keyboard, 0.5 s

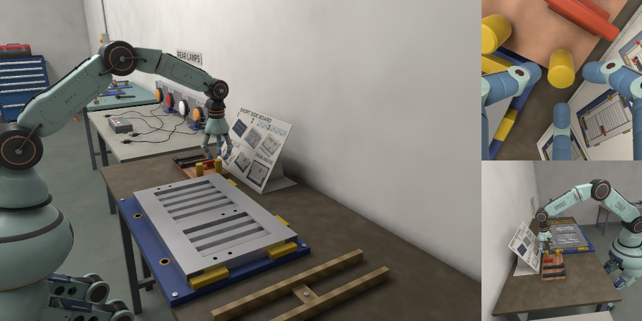R -93 480 1281, 0 100 0, 88 0 48, 43, tips 0 -29 146, 26 15 146, -26 15 147. Base. Camera 1347, -1 37 93, 100 1 0

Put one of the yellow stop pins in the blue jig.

> f20 x1
